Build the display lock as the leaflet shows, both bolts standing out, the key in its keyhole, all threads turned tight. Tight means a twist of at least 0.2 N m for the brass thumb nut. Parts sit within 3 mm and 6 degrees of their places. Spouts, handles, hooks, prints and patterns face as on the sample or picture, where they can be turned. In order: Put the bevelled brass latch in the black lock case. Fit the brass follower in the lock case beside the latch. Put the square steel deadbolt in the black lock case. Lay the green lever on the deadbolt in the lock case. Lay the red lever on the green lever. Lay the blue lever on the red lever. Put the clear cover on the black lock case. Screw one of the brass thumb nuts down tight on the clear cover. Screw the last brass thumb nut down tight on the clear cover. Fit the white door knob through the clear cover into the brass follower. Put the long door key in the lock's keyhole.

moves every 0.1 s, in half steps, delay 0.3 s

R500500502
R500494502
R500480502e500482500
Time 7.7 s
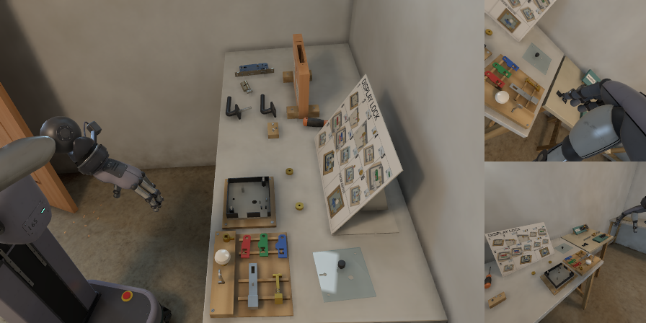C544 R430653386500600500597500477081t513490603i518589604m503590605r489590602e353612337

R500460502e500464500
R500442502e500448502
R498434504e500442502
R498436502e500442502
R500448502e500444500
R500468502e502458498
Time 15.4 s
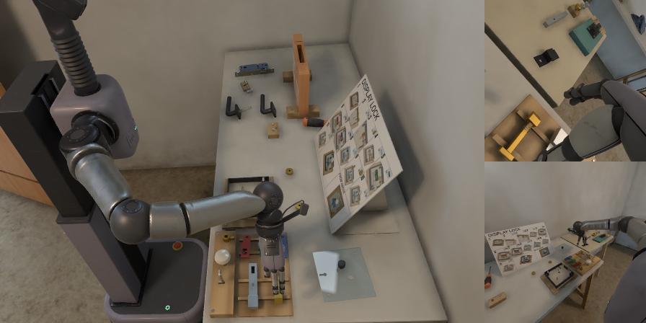C544 R502717373500600509499509400081t513489603i520589604m505590605r491534556e431654371

R497574503
R497558503498500500500
R498536501
hold
hold
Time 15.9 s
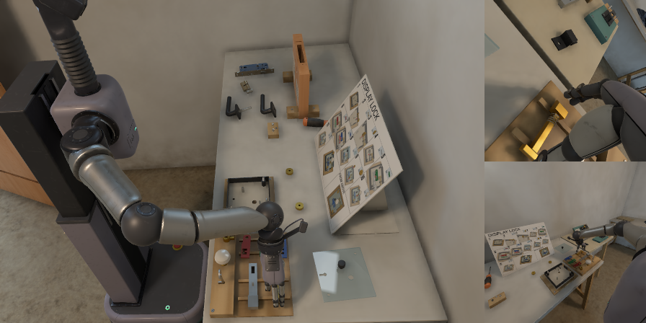C544 R501735373500600509498509400081t513489603i520589604m505590605r491534556e434660373

Rt500504501i500494501m500496500
Rt500512501i500487501m500488500
Ri500491501m500488500
Rt500504501i500499500m500501500r500500499
Rt500509502i500497501m500501500r500500498
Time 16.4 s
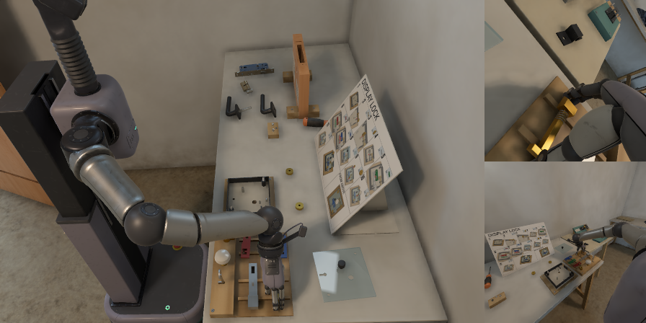C544 R501737373500600508498508400079t513493604i520583605m505585605r491534556e435661374

Rt500515503i499493502m500497501r500500497
Rt500516503i499491502m500494501
Rt501516502i499489502m500492501r500500498
Rr500500498
Rm500493500r500500498
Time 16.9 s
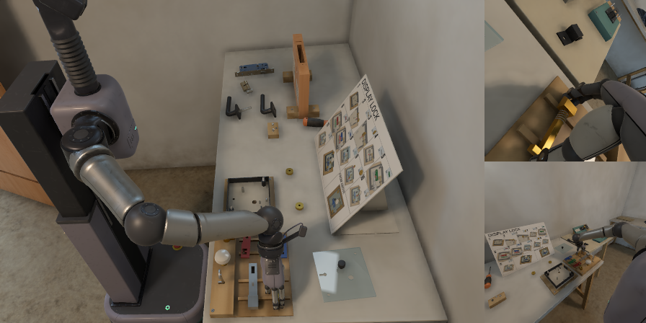C544 R501737373500600508498508400077t512496605i520584605m505585605r491534553e435661374

Rr500500498
hold
Rr500501498
R500490502
R500472502
R498446508r500501498
R497418522e485476486
R492412548
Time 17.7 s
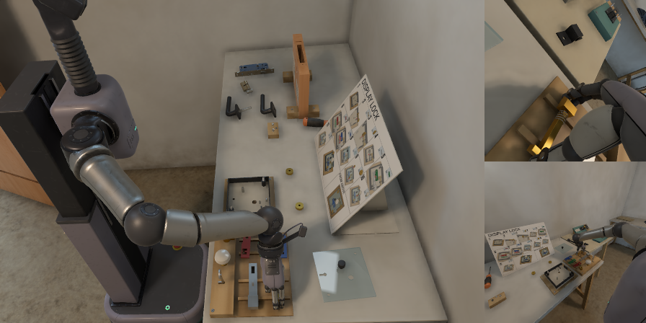C544 R501737373500600508498508400076t513496605i520584605m505584605r491535549e434660374

R491426580
R487448610501502502500
R487468631
R486480641
R485484645e550502549
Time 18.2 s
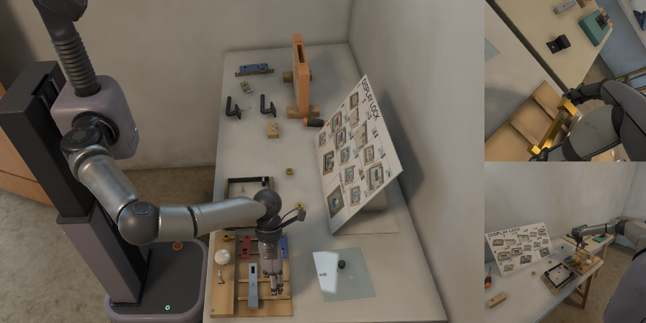C544 R501723381500600508498508400076t513496605i520584605m505584605r491535547e434656373

R485486647
R485486647e557490563
R483488646
R483488644500502500500
R484500632
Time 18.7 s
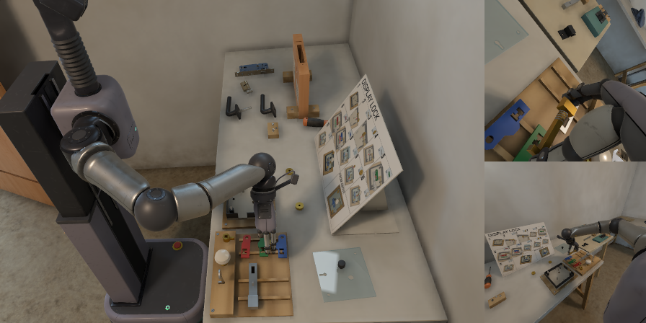C544 R498719408500600509497509400076t513496605i520584605m505584605r491535547e444655383

R487518612
R490538584
R493548552e526490552
R496544526
hold
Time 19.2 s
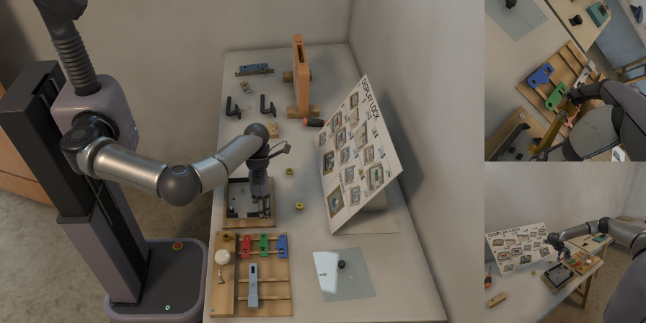C544 R495720434500600509497509400076t513496605i520584605m505584605r491535547e453656397

hold
R498502501
hold
hold
hold
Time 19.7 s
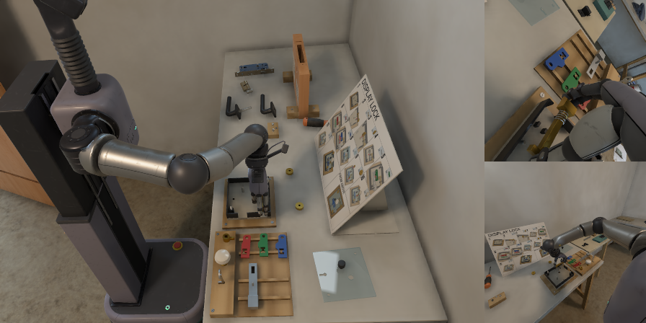C544 R495726438499600509496509400076t513496605i520584605m505584605r491535547e455654402

hold
R500500500500500502500
R500502500
R500508500498500501500
R498512500
R498516501
R498518501
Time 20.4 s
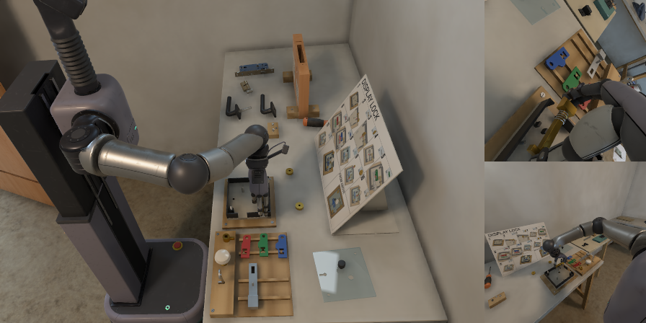C544 R495727438499600509496509400076t513496605i520584605m505584605r491535547e455654402

R500518502
R500520502
R498520501
R498522501
R498518501t501515501i499489501r500501499
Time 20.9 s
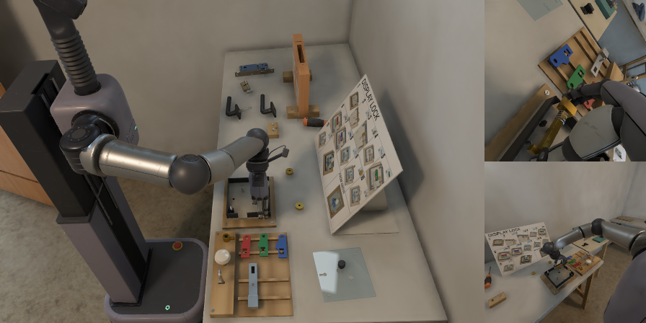C544 R495731438499600508496508400076t513496605i520584605m505584605r491535547e455656403

R500514502
hold
hold
hold
hold
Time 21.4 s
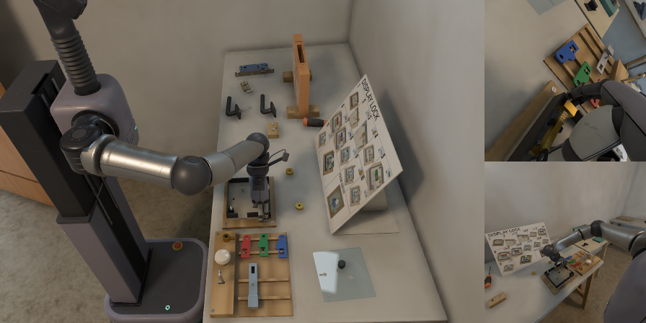C544 R495735438499600508496508400076t513495604i520583605m505584605r491536547e456658404

Rt501508501i500495501m500497500
Rt499500500i500500501m500500501
Rt500499500i500502500m500502500
Rt500497500i500502500m500503500
Rt500497500i500503500m500504500
Rt500496499i500505499r500499502
Ri500503499r500499504
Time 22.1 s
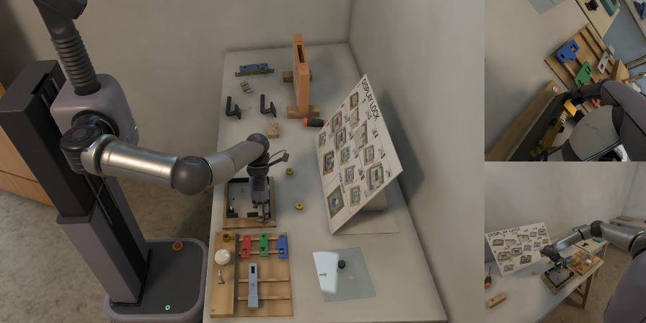C544 R495735438499600508496508400081t513493604i520586605m505586606r491536546e456658404

R498500501i500501500r500499505
Rr500499505
Rr500499504
Rt500501500r500499503
Rr500499502
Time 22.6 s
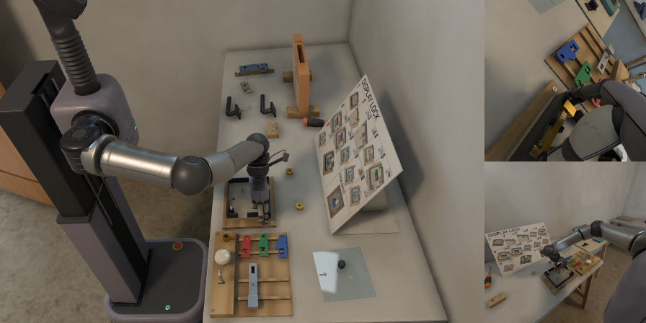C544 R495735438499600508496508400081t512489603i520589604m505589606r491535552e456658404

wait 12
R500496502
R500480502
R498460501
R493430496
R486408488500498500500t500509501i500493501m500496499
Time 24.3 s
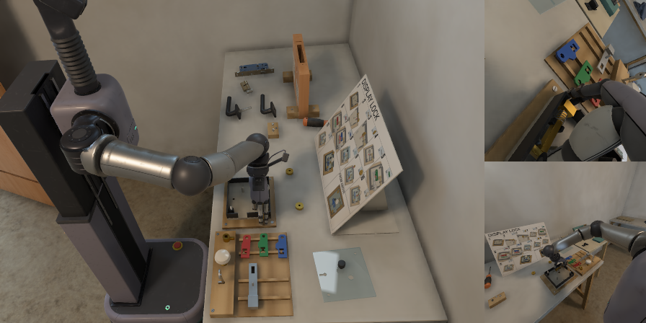C544 R495734438499600508496508400081t512490603i520589604m505589606r491533555e456658404

R466408469498498500500t500517501i500485501m500489499e478430455
R444422451496496499500t500516501i500486501m500489500
R421446429492496498500t500514500i500489500m500488500e453436425
R407464417492496500500t500513500i500489500m500488500e442442418
R401476410492496500500t500506500i500489500m500488500e434456416
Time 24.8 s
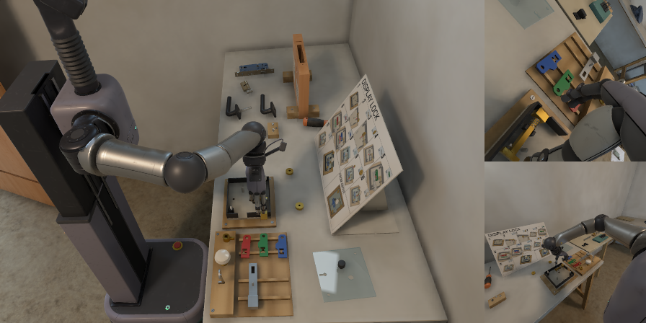C544 R491720435499600507498507400062t513504604i520576606m505580605r491533555e453648397

R400486412492496500500t500505500i500496500m500489500e428474414
R412506423492496500500t500503500i500496500m500495500e436498425
R428528439t500499500m500500499
R454544462496498501500t500504499i500495499m500499499
R474548479t500501500i500499500m500498500
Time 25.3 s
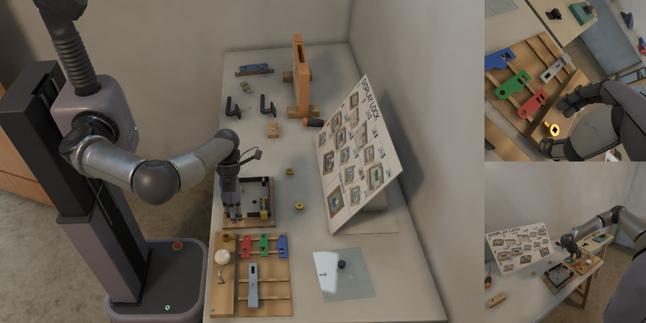C544 R473715417500600502501502400036t512515604i520564606m505563605r491533555e440640381

R489536493t500504500i500498500
Rt501508499i500496499m500496499r500501498
Rt500499500i500501500m500499500r500500501
Ri500502500
hold
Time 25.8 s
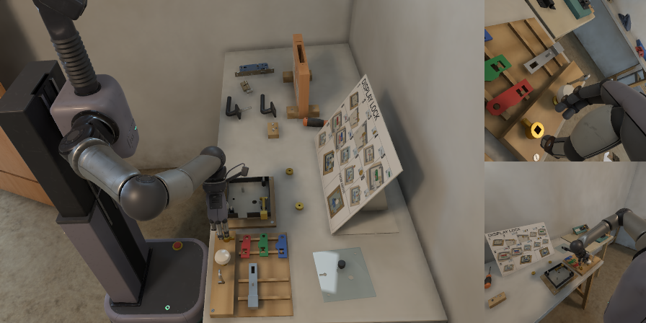C544 R467722412499600500502500400028t513520604i520560605m505561605r491534554e437644377

hold
R500512502
R500524502499502498500
R500538502499504498500
R500544502
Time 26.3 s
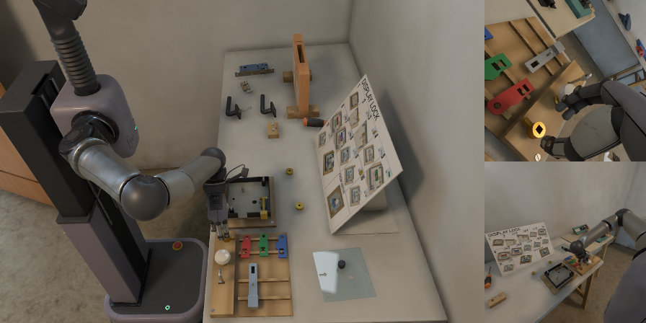C544 R467723412500600500502500400032t512517604i520561605m505561605r491533556e438644377

R500542502500504500500
R498538501
R498524501
hold
hold
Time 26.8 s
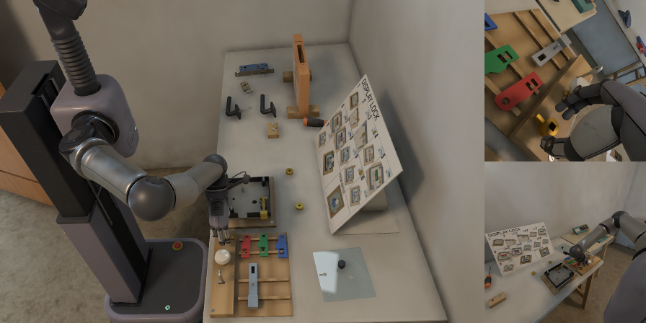C544 R467731412500600500499500400032t512517604i520561605m505561605r491533556e440647379

Rt500504500i500496500m500497500
Rt500512500i500488500m500489500
Rm500489500
Rt500510500i500495500m500493500
Rt500499500m500500499
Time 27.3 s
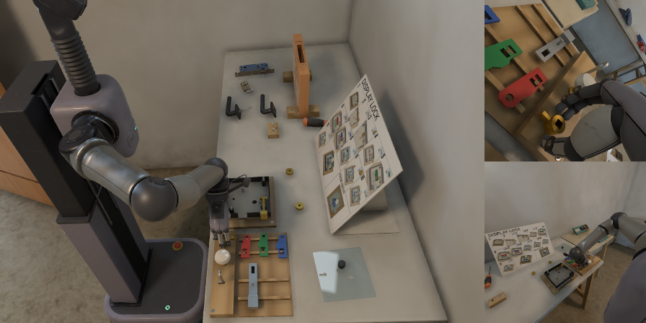C544 R467733412500600500499500400024t512521604i520557605m505557605r491533556e441648380

Rt501507497i499496498m500497498r500500499
Rt502515494i498491497m500493497r500500497
Rt503520492i498490496m500491496
Rt502519493r500500497
Ri498489496m499491496r500500498
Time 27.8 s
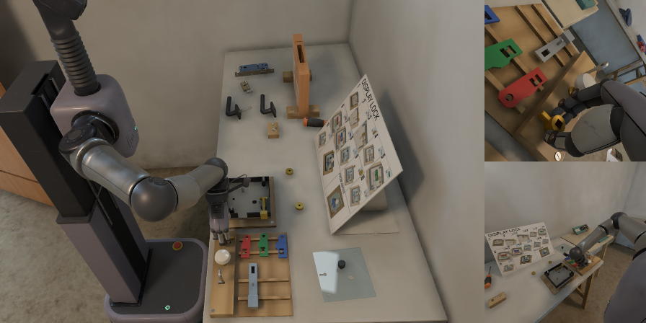C544 R467733412500600500499500400015t512525604i520552605m505552605r491533555e441648380

Rr500500498
Rr500500498
hold
Rr500501498
hold
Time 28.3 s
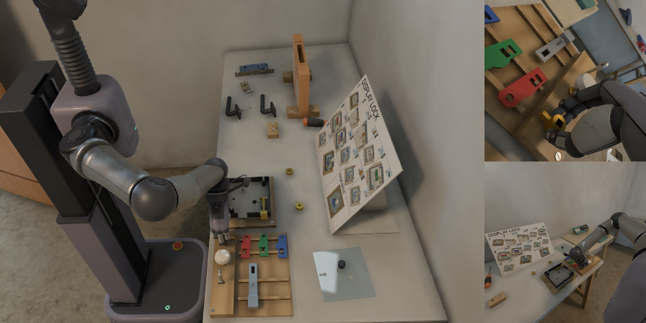C544 R467733412500600500499500400013t512526604i520552605m505552604r491534551e441648380

R500490502
R500472502r500501498
R502448507
R508426516
R520422538
R536434564498500500500
R552456589498502500500
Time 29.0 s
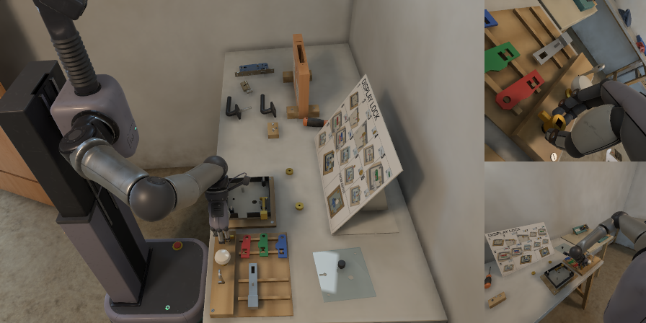C544 R467728412500600500499500400013t512526604i519552605m505552604r491535547e440645379

R565478606e571484606
R568492616499502498500
R570500618499502498500
R564512610499502498500
R553530593499502498500
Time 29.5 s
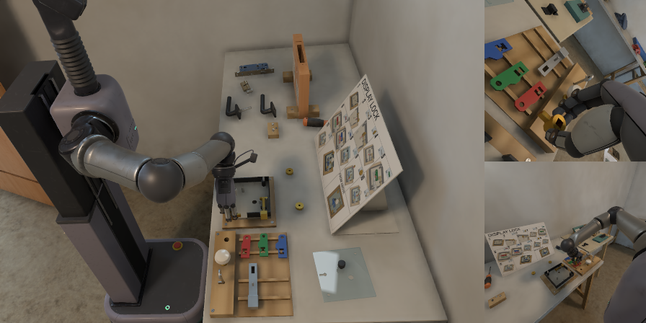C544 R476718426500600499498499400013t512526604i519552605m505552604r491535547e449640393

R537544567
R521552540
R510542519
R502528507
hold
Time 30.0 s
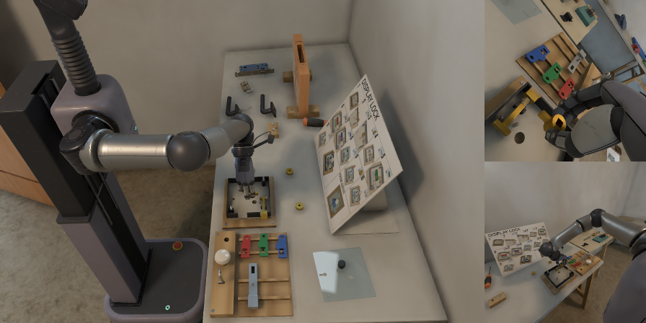C544 R487723445501600498497498400013t512526604i519552605m505552604r491535547e458646412

hold
hold
Rt501518494m500492497r500501499
hold
hold
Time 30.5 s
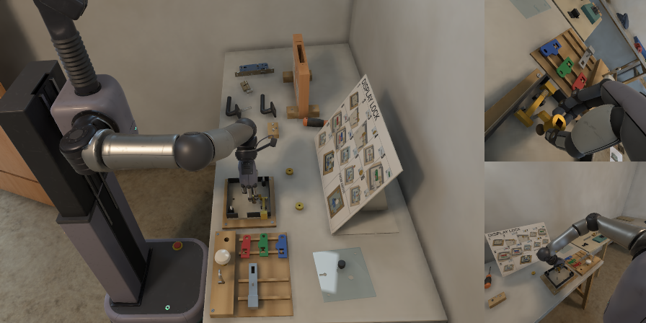C544 R488728446502600498497498400013t512526604i519552605m505552604r491535547e458648413

hold
R498498500
hold
hold
hold
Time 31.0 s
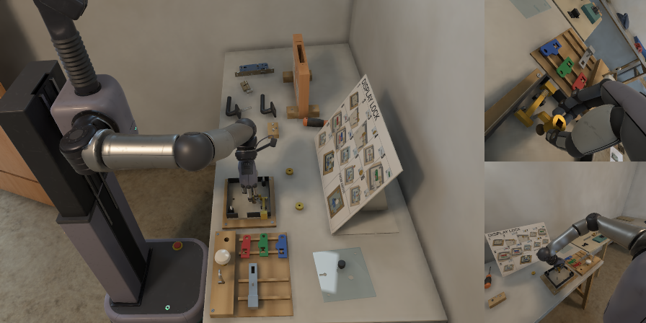C544 R488728446502600498497498400013t511526604i519552605m505552605r491536546e458648413

hold
R500500502499504498500
R500502502499506498500
R500506502499506498500
R498508501
R498510501
R498512501
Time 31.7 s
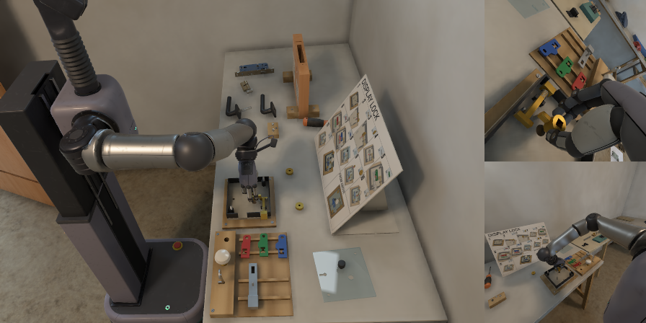C544 R488728446503600498495498400013t511526604i519552605m505552605r491536546e458648413

R498512501
R498514501
R500512502
R500512502
R500510502
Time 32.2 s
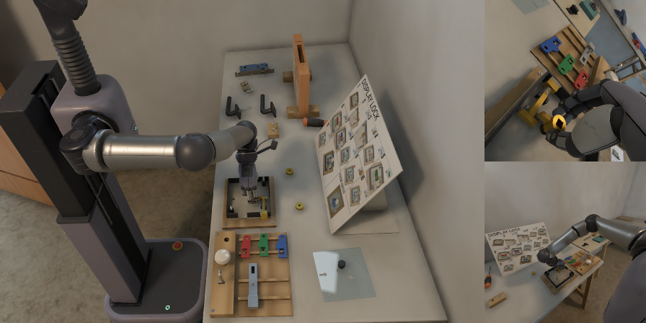C544 R488731446503600497494498400013t511526604i519552605m505552605r491536546e458650414

R498510501
hold
hold
hold
hold
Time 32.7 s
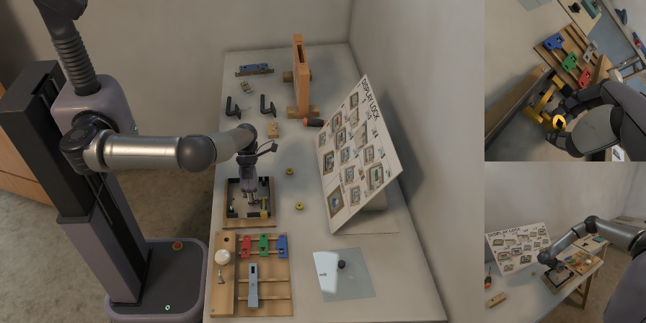C544 R488733446503600497494498400013t511526604i519552605m505552605r491536546e459651415

Rt502510497i500495498m500495498
Rt500499500i500499500m500499500
Rt500499500i500502500m500502500
Rt500498500i499503500m500503500
Rt500497500i500504500m500504500
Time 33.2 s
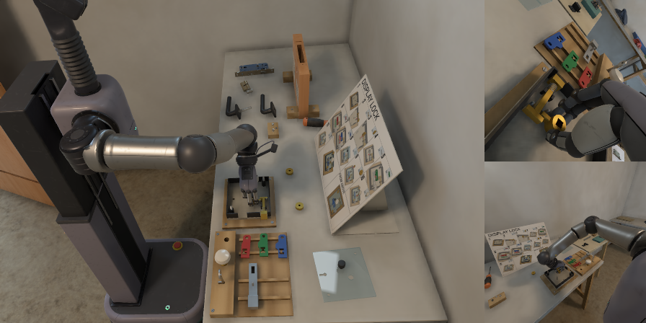C544 R488733446503600497494498400015t511525604i520552605m505552605r491536546e459651415

Rt500495500i500505500m500505500r500499502
Rt501496500r500499504
Rr500500505
Ri500501500r500499505
Rm501501500r500499504
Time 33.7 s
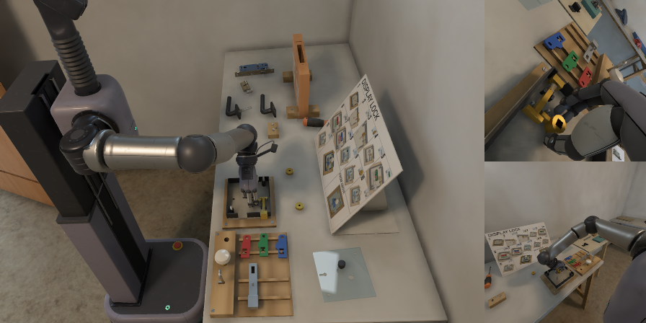C544 R488733446503600497494498400026t511520604i520558605m505558605r491535548e459651415

Rr500499503
Rr500499502
hold
Rr500500501
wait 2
R500480500
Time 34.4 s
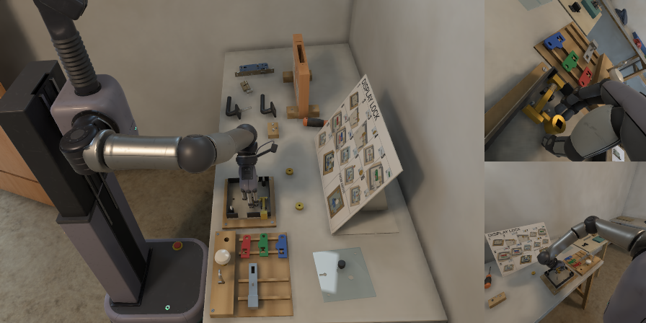C544 R488733446503600497494498400028t512519604i520559605m506560605r491534555e459651415

R500458498
R499430487
R496414472t501495500i500505500m500505500
R494422439t501487500i500514500m500513500
R494442406502500500500t500479500i500521500m500521500
R493464379504498501500t500481500i500519500m500519500
R493480362e443482387
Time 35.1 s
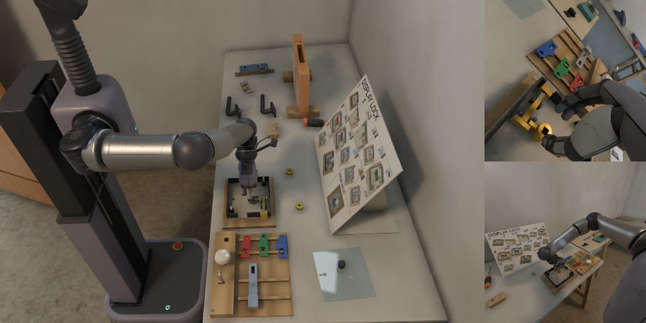C544 R488723443503600497494498400033t513517604i520562605m506562605r491534555e457644409

R492488358503498503500e435490387
R492492356e429496394
R492492356503498503500
R492492356
R492490356504498501500
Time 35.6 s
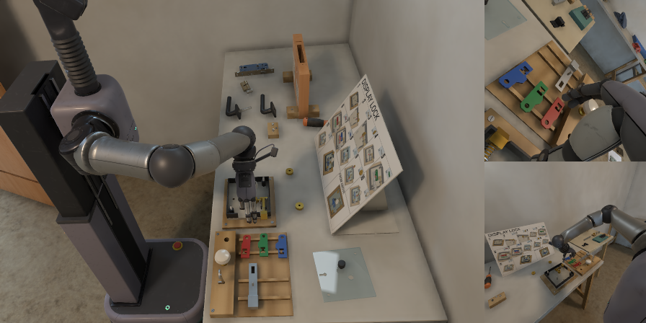C544 R487717419502600500495500400076t513495604i520584605m506584605r491534555e446639388

R492490356502498500500
R492492358502496500500
R493496362502498500500
R493514379502498500500
R495532402
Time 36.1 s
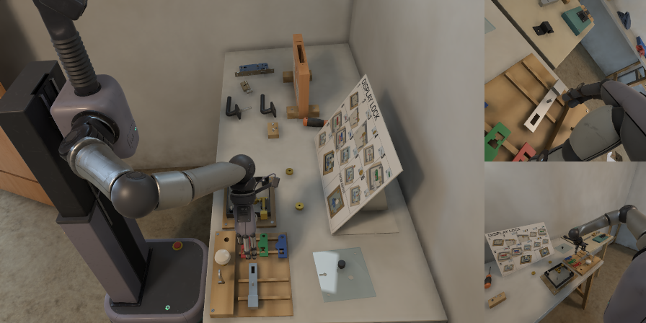C544 R486715390501600503496503400076t513495604i520584605m506584605r491534555e429640371

R495546435
R498548465500498500500
R497536487
R499520498500500500500
hold
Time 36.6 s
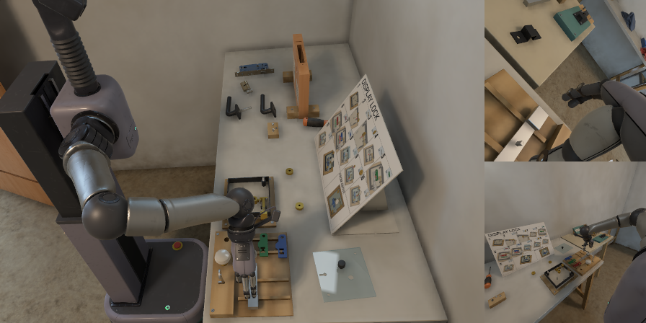C544 R485720369501600504498504400076t513495604i520584605m506584605r491534555e422643366

hold
hold
hold
hold
R500514502
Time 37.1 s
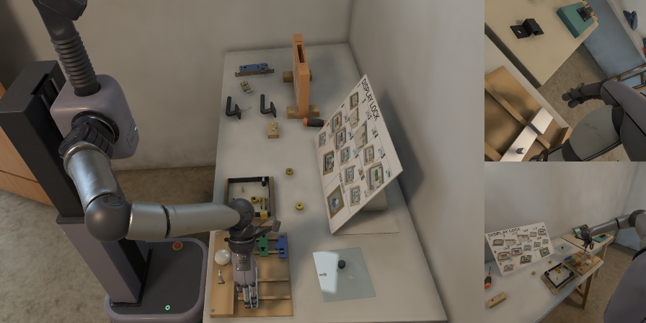C544 R485724368500600504498504400076t513495604i520584605m506584605r491534555e422644366

R501528502500498500500
R501544504e515518506
R501550504
R499548504
R500542502
R500526502500500500500
R498514501
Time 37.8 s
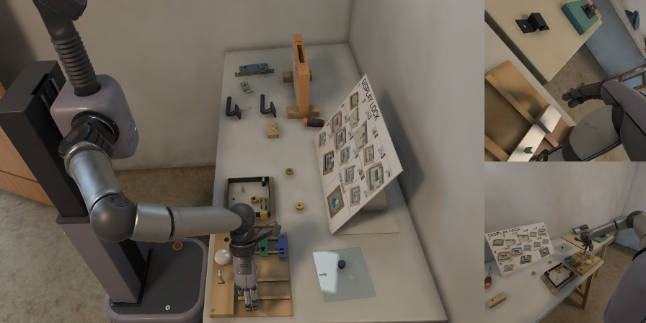C544 R485731369500600504498504400076t513495604i520584605m506584605r491534555e425647367

hold
Rt500506500i500496500m500496500
Rt500513500i500488500m500488500
R500498502t500513500i500488500m500488500
Rt500501500i500494500
